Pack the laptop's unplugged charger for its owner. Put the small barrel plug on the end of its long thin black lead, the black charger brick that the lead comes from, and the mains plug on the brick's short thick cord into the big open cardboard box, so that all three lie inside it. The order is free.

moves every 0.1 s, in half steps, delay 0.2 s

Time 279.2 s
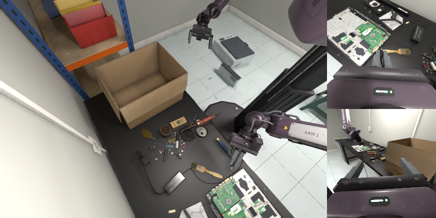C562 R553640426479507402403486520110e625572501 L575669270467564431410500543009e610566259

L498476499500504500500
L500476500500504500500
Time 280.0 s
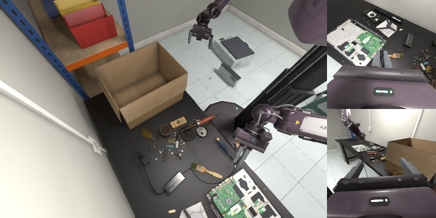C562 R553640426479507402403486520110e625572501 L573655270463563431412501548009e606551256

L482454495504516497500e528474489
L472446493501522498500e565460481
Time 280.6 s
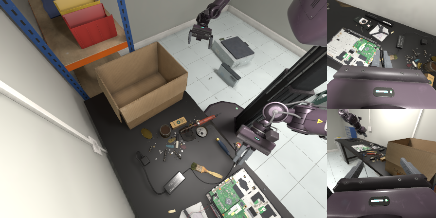C562 R553640426479507402403486520110e626573501 L566642268454565439421501561009e620541253

L439414483501530503500e605490524
L438414480497528505500e572502521
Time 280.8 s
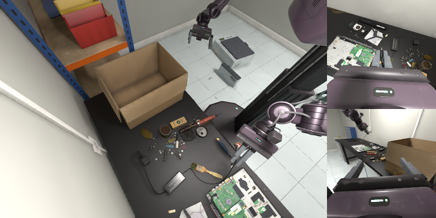C562 R553640426479507402403486520110e625572501 L559634267448566446428500570009e637536253

L436416481496528507500e544502515
L434416485495528509500e523506507
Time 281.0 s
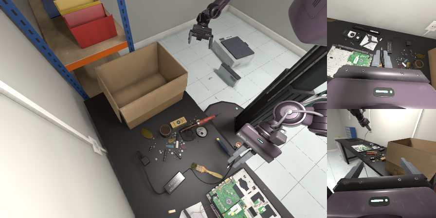C562 R553640426479507402403486520110e625573501 L552625265441565453437500578009e649535256

L432416493495530511500e510506503
L428418506495530511500e489508495
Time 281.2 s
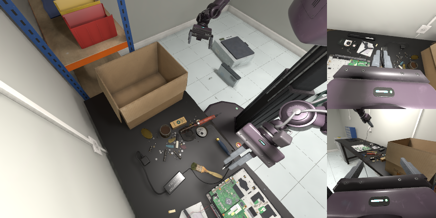C562 R553640426479507402403486520110e625573501 L545615263434563458446499584009e654535258

L426424523495530511500e474510489
L424430540495528511500e460512486
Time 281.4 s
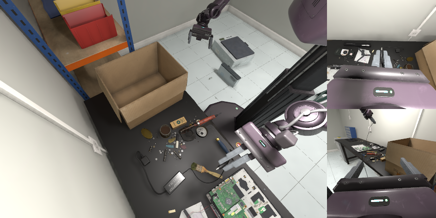C562 R553640426479507402403486520110e625572501 L537606262428560465456499590009e656536258

L426440554496524512500
L426448566499520511500
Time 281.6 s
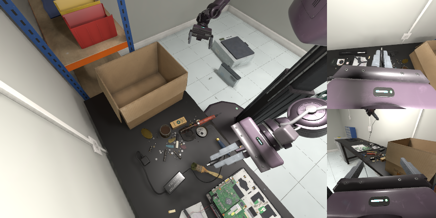C562 R553640426479507402403486520110e625572501 L527596265421555474469500595009e651538256

L431456575499520511500
L434466581497520510500
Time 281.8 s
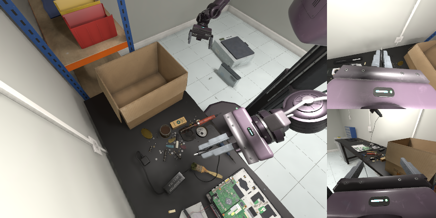C562 R553640426479507402403486520110e625572501 L518590271417552481477500597009e644538254

L437476585497520510500
L436484587500518509500
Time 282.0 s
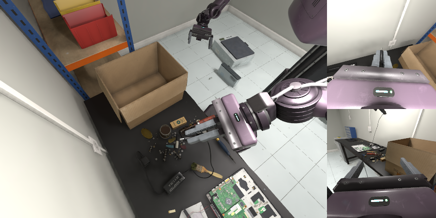C562 R553640426479507402403486520110e625572501 L512586277414550486483499599009e640539254

L436494586499512506500
L437506585500504500500
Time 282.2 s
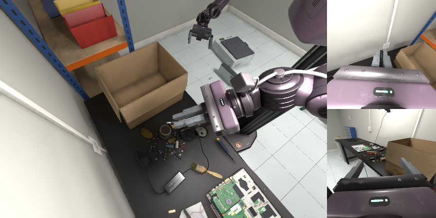C562 R553640426479507402403486520110e625572501 L504584287412546492491500600009e631539253

L441516582500496496500
L443522581501490494500
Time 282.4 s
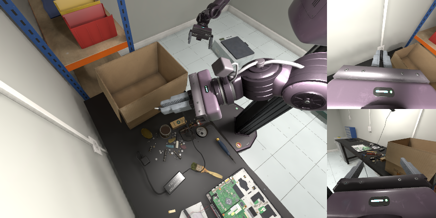C562 R553640426479507402403486520110e625572501 L495584299410544497496500600009e614541253

L444530579502488492500e373506552
L447538578500488491500e376506563
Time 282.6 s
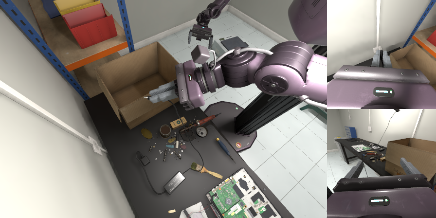C562 R553640426479507403403486520110e625572501 L488586307412546495494500600009e601542257

L448538577500488491500
L450546576501486489500
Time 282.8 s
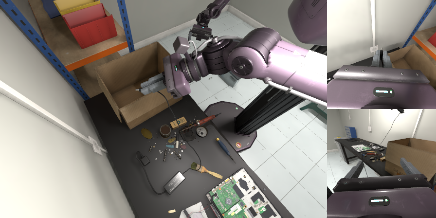C562 R553640426479507402403486520110e625572501 L483589314413549492490499600009e594543260

L451544574502486492500
L453550575502488492500
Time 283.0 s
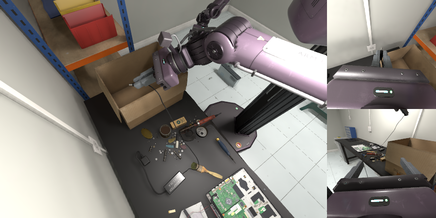C562 R553640426479507402403486520110e625572501 L476594323415552488486500599009e582544268

L457556572502488492500
L461564568501486494500
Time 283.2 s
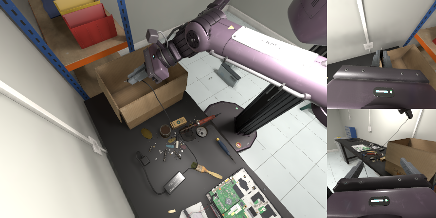C562 R553640426479507402403486520110e626572501 L470599331418555484480500598009e571546278

L468570562500484496500
L477578554500482500500
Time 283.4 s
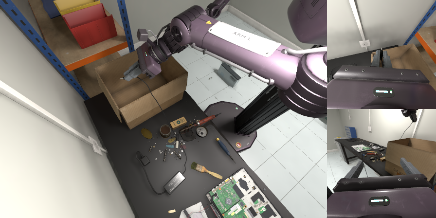C562 R553640426479507402403486520110e626572501 L465605339421558480476500597009e564549288

L487588543499480502500
L495594531500482500500
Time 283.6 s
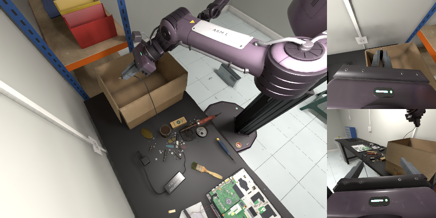C562 R553640427479507402403486520110e626572501 L461614346423559475470500595009e559553300

L500596522504484497500
L504594511506486492500
